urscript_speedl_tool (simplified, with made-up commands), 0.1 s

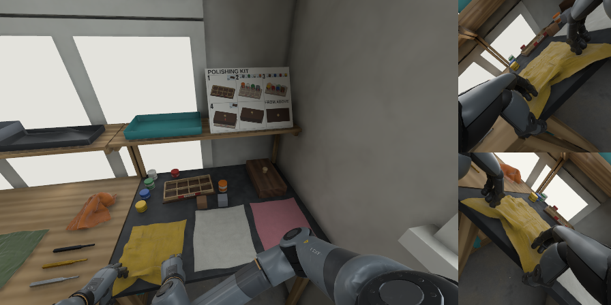R -202 707 283, -5 99 15, -34 -16 93, 56, tips 17 11 124, 27 83 125, 6 83 125, -16 83 121. L -383 707 255, -4 99 16, 0 16 -99, 55, tips 17 -11 123, 27 -82 125, 6 -83 124, -16 -83 121. Base. Head -25 32. Camera 720, 0 53 85, 100 0 0

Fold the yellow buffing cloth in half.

right: speedl(in_tool([0.000, -0.002, 0.018, 0.00, 0.00, 0.00]), a=5)
right: rq_move(108)
right: set_thumb([0.000, 0.000, 0.000])
right: set_index([0.000, 0.000, 0.000])
right: set_middle([0.000, 0.000, 0.000])
right: set_ring([0.000, 0.000, 0.000])
left: speedl(in_tool([0.000, 0.002, 0.018, 0.00, 0.00, 0.00]), a=5)
left: rq_move(108)
left: set_thumb([0.000, 0.000, 0.000])
left: set_index([0.000, 0.000, 0.000])
left: set_middle([0.000, 0.000, 0.000])
left: set_ring([0.000, 0.000, 0.000])
set_base([0.000, 0.000, 0.00])
set_head([0.00, 0.00])
